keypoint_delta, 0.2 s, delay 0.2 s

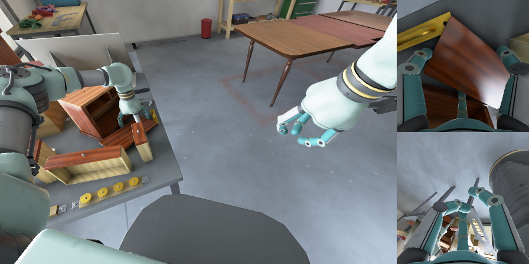R 224 273 256, -7 95 31, -55 22 -81, 22, tips 0 9 131, 27 5 150, -18 10 146. L -280 523 527, 2 100 -7, 55 -7 -83, 129, tips 0 76 147, 60 -35 148, -62 -38 148. Base. Head 13 47. Camera 1322, 0 73 68, 100 0 0

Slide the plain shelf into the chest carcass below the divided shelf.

R500500500499500501499500501t500500500i500500500m500500500 L500469501490501510507501485t500481503i485514502m516520503 B500500500
